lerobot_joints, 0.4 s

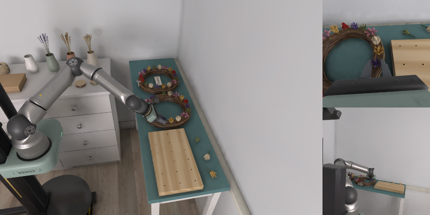R joints -51 66 -74 101 -67 -47 -72, 721 56 57, 70 6 -71, 8 -100 0, 25. Torso joints 440. Base. Camera 541 -793 928, 14 73 -67, 98 -17 2
{"j1.pos": -51.4, "j2.pos": 65.5, "j3.pos": -74.1, "j4.pos": 101.3, "j5.pos": -66.9, "j6.pos": -47.1, "j7.pos": -72.3, "grip.pos": 23, "t1.pos": 440.5, "forward.pos": 0.0, "left.pos": 0.0, "turn_left.pos": 0.0}

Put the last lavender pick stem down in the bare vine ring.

{"j1.pos": -51.4, "j2.pos": 65.5, "j3.pos": -74.1, "j4.pos": 101.4, "j5.pos": -66.8, "j6.pos": -47.1, "j7.pos": -72.3, "grip.pos": 37, "t1.pos": 440.4, "forward.pos": -0.1, "left.pos": 0.0, "turn_left.pos": 0.0}
